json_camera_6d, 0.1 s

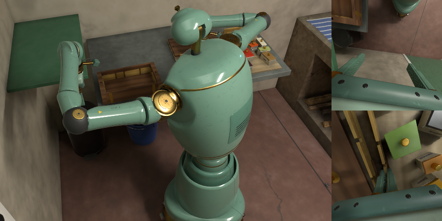R 207 -315 1796, 2 69 72, 23 70 -68, 5. L -353 -74 1323, 2 70 72, 18 70 -69, 110. Base. Camera 1124, -2 -69 -72
{"right": {"position": [0.207, -0.315, 1.796], "rotation": [0.973, -0.176, 0.147, 0.229, 0.698, -0.678], "gripper": 0.005}, "left": {"position": [-0.353, -0.074, 1.323], "rotation": [0.983, -0.143, 0.115, 0.183, 0.704, -0.687], "gripper": 0.110}, "base": [0.000, 0.000, 0.000]}

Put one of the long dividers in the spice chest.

{"right": {"position": [0.207, -0.319, 1.792], "rotation": [0.974, -0.175, 0.147, 0.227, 0.699, -0.678], "gripper": 0.000}, "left": {"position": [-0.353, -0.074, 1.323], "rotation": [0.983, -0.143, 0.115, 0.183, 0.704, -0.687], "gripper": 0.110}, "base": [0.000, 0.000, 0.000]}
